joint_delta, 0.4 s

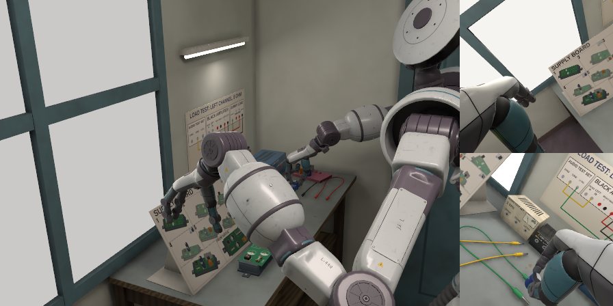R joints 65 72 -64 113 49 -42 33, 661 -356 125, 7 0 -100, 95 31 7, 7, tips 21 38 153, 24 77 155, 9 55 78. L joints 21 60 23 123 61 -89 18, 560 506 342, 0 0 -100, -100 0 0, 119, tips 21 14 152, 30 -130 154, 6 -130 154. Torso joints 495. Base. Camera -128 1399 905, 51 -80 -32, -85 -53 -3

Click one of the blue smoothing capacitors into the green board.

R561428451476733512135493t503523493i504478492m500500500 L499499500499499501499500 B500500500
